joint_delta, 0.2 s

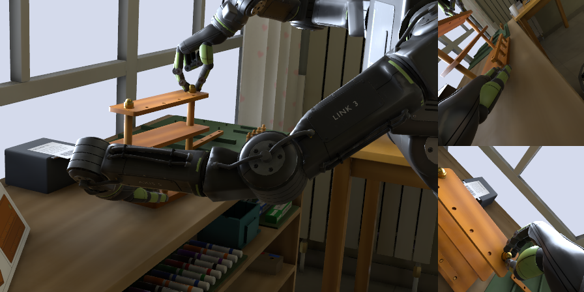R joints 81 70 -75 131 57 -84 70, 433 -273 196, 0 0 -100, 99 -17 0, 6, tips 9 37 123, 23 59 125, 6 57 125, -10 43 56, -22 42 51. L joints 49 10 -38 47 84 -84 -91, 518 39 -22, -4 -21 -98, 26 94 -22, 29, tips 56 -104 74, 27 -143 97, 4 -153 102, -18 -145 97, -40 -123 85. Torso joints 393. Base. Camera 372 1247 469, 0 -97 -26, -100 -1 6

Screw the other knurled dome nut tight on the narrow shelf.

R544471468497503442574494t516527488i498486494m499486493r500500500l500500500 L502502484514476503527485t500500501i500500500m500523519r500500500l500500499 T494 B500500500
